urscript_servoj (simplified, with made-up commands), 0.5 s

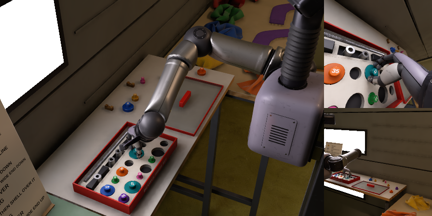R joints 102 -2 66 96 73 92 -42, 446 90 32, 2 -1 -100, 77 -64 2, 29, tips 13 17 105, 20 59 106, 5 58 106, -8 34 55. Torso joints 808. Base. Camera -40 882 914, 35 -71 -61, -89 -45 0
servoj([1.7804, -0.0336, 1.1461, 1.6754, 1.2761, 1.6105, -0.7252])
rq_move(164)
set_thumb([0.013, 0.017, 0.105])
set_index([0.020, 0.059, 0.106])
set_middle([0.005, 0.058, 0.106])
set_ring([-0.008, 0.034, 0.055])
set_torso([0.808])
set_base([0.000, 0.000, 0.0000])

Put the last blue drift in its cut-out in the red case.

servoj([1.8650, 0.1680, 1.1320, 1.7290, 1.2705, 1.5521, -0.8817])
rq_move(172)
set_thumb([0.013, 0.020, 0.105])
set_middle([0.005, 0.059, 0.106])
set_base([0.000, 0.000, 0.0001])
